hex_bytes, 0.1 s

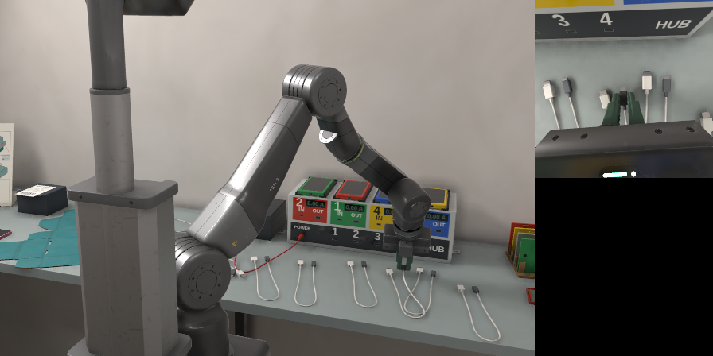R 357 611 1378, 9 91 41, 97 0 -23, 11. Base. Camera 641, 0 27 96, 100 -1 0

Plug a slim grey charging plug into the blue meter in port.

8A583379E7E77FF832FFF800800800
